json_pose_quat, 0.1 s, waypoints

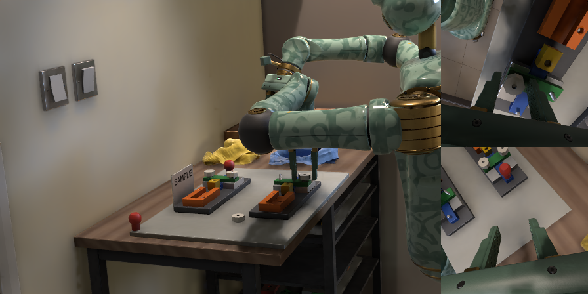R 574 -258 1019, 25 52 -82, 91 -42 1, 42. L 415 -44 917, 0 -2 -100, 99 17 0, 38. Base. Camera -116 1630 1394, 40 -89 -22, -92 -40 -7
{"right": {"position": [0.574, -0.258, 1.019], "rotation": [0.160, -0.802, -0.515, -0.257], "gripper": 0.042}, "left": {"position": [0.415, -0.044, 0.917], "rotation": [0.007, 0.644, 0.765, -0.007], "gripper": 0.038}, "base": [0.000, 0.000, 0.000]}

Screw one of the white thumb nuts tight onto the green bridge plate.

{"right": {"position": [0.574, -0.258, 1.018]}, "left": {"rotation": [0.005, 0.430, 0.903, -0.008]}}
